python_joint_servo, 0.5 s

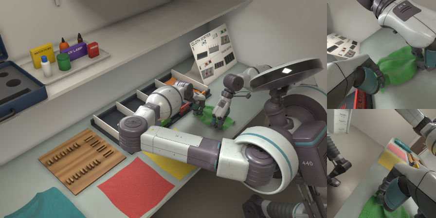R joints 94 69 -66 137 97 -61 -31, 466 -142 26, 0 1 -100, -4 100 1, 0, tips 21 40 152, 30 57 153, 6 55 152. L joints 123 28 -96 108 92 -46 -10, 621 -145 27, 0 -2 -100, -3 100 -2, 0, tips 23 -59 151, 30 -72 153, 7 -57 153. Torso joints 310. Base. Camera -142 965 1131, 53 -57 -63, -72 -69 2
right.servo_j([1.635, 1.197, -1.157, 2.387, 1.689, -1.066, -0.535])
right.gripper.move(0.000)
right.move_thumb(0.021, 0.040, 0.152)
right.move_index(0.030, 0.057, 0.153)
right.move_middle(0.006, 0.055, 0.152)
left.servo_j([2.139, 0.485, -1.675, 1.888, 1.613, -0.808, -0.181])
left.gripper.move(0.000)
left.move_thumb(0.023, -0.059, 0.151)
left.move_index(0.030, -0.072, 0.153)
left.move_middle(0.007, -0.057, 0.153)
torso.move(0.310)
base.move(0.000, 0.000, 0.000)

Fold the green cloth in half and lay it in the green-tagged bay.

right.servo_j([1.683, 1.210, -1.156, 2.401, 1.732, -1.080, -0.522])
right.move_thumb(0.024, 0.060, 0.145)
right.move_index(0.029, 0.044, 0.147)
right.move_middle(0.007, 0.052, 0.150)
left.servo_j([2.158, 0.485, -1.651, 1.892, 1.637, -0.833, -0.176])
left.move_thumb(0.021, -0.056, 0.151)
left.move_index(0.030, -0.075, 0.154)
left.move_middle(0.006, -0.063, 0.154)
